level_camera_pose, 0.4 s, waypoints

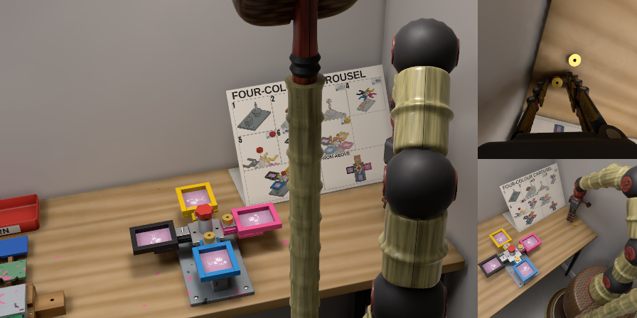R 344 1033 1381, 0 100 0, -81 0 -59, 41. Camera 1059, -3 54 84, 100 5 0
R586758595500600500419500441041

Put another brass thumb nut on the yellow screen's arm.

R586758595500600500419500441015
